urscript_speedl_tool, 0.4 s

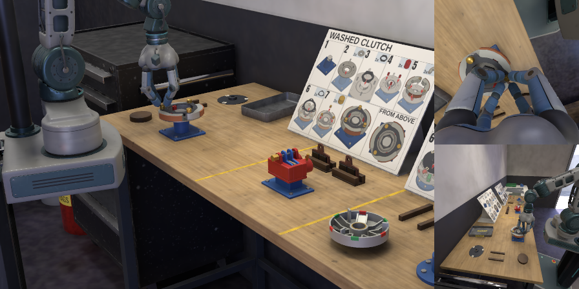R -181 549 1844, 0 100 0, -72 0 70, 18, tips 0 -19 158, 18 0 158, 0 18 158, -18 0 158. Base. Camera 654, -2 35 94, 100 5 0

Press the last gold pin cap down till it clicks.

speedl(in_tool([0.000, 0.000, 0.012, 0.00, 0.00, 0.00]), a=5)
rq_move(224)
set_thumb([0.000, 0.000, 0.000])
set_index([0.000, 0.000, 0.000])
set_middle([0.000, 0.000, 0.000])
set_ring([0.000, 0.000, 0.000])
set_base([0.000, 0.000, 0.000])
